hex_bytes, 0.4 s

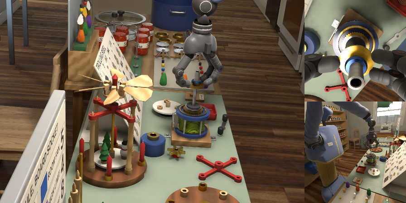R 181 615 1503, 0 100 0, 88 0 48, 42, tips 0 -33 159, 15 31 160, -15 32 160. Base. Camera 807, 3 41 91, 100 -7 0

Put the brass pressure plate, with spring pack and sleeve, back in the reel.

8088038C3800800800D13800800800800800800800800800800800800
